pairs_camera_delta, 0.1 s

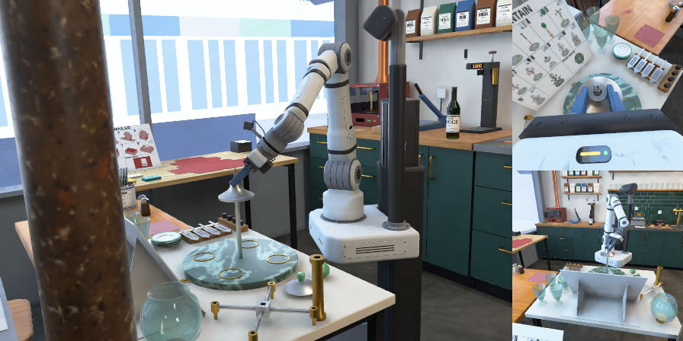R -59 30 1348, -67 68 29, 21 -20 96, 34. Base. Camera 557, -5 -98 -20

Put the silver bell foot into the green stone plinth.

position x=+1 y=+14 z=+3 grip=-34 | base forward=+0 left=+0 turn_left=+0.0
